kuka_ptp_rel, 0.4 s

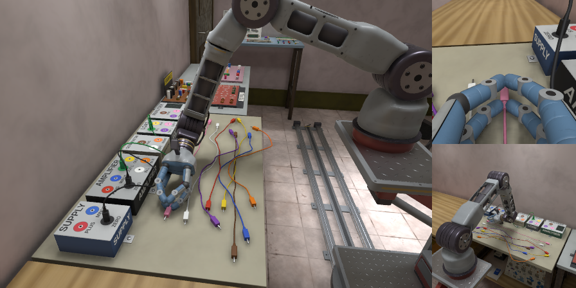R joints -1 64 95 84 65 -67, 833 235 29, 5 90 -43, 100 -5 0, 0, tips 18 -4 147, 18 7 148, -18 9 148, -18 -8 149. Torso joints 467. Base. Camera 659 776 514, 9 -86 -49, -99 -11 2

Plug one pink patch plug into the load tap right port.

PTP_REL {A1 -0.26, A2 -2.18, A3 1.20, A4 -1.00, A5 -1.41, A6 1.58}
SET_thumb({thumb_x 0.0, thumb_y 4.1, thumb_z -2.2})
SET_index({index_x 0.0, index_y -5.2, index_z -3.1})
SET_middle({middle_x 0.0, middle_y -5.2, middle_z -2.9})
SET_ring({ring_x 0.0, ring_y 5.6, ring_z -3.7})
